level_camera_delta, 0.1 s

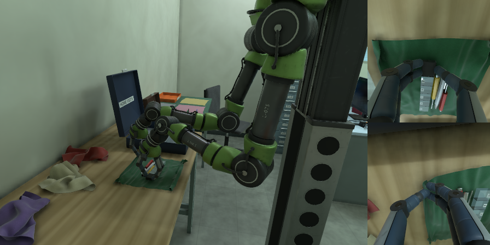R -195 506 1022, 1 100 0, 98 -1 -18, 0, tips 0 -6 145, 12 3 147, -12 2 147. L -117 507 838, 0 100 -1, -97 0 26, 22, tips 0 19 144, 12 -20 146, -12 -20 146. Base. Camera 1356, 1 31 95, 100 -5 0

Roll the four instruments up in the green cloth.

R500500500500500500501t500531479i500474485m500474485 L495487503500500500485t500478490i500518493m500518493 B500500500
